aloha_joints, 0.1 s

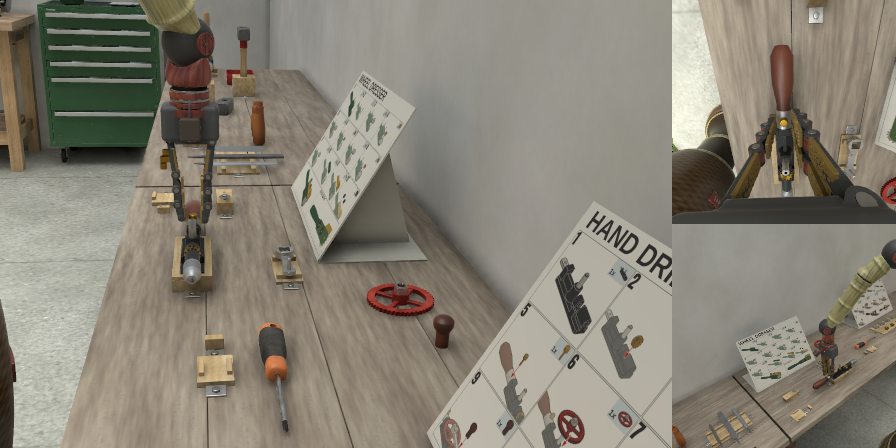R joints -23 16 35 94 -1 35 134, 526 207 854, 0 -1 -100, 94 -35 0, 25. Torso joints 196. Base. Camera 133 -909 1255, 49 80 -34, 86 -51 4
[-0.399, 0.285, 0.610, 1.636, -0.014, 0.613, 2.336, 0.19, 0.196, 0.000, 0.000, 0.000]

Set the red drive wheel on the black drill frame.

[-0.399, 0.268, 0.601, 1.642, -0.014, 0.633, 2.336, 0.19, 0.196, 0.000, 0.000, 0.000]
